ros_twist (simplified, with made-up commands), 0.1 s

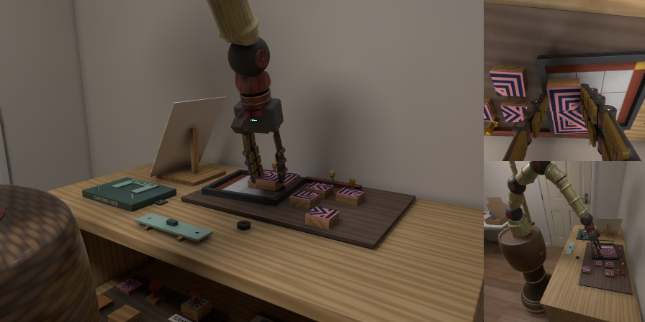R 690 90 73, 33 9 -94, -27 96 0, 49. Base. Camera 14 -480 319, 70 68 -24, 69 -72 -1

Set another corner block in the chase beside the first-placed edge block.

twist: {linear: {x: 0.001, y: -0.003, z: -0.020}, angular: {x: 0.00, y: 0.00, z: 0.00}}
gripper: {position: 0.043}
cmd_vel: {linear: {x: 0.000, y: 0.000}, angular: {z: 0.00}}
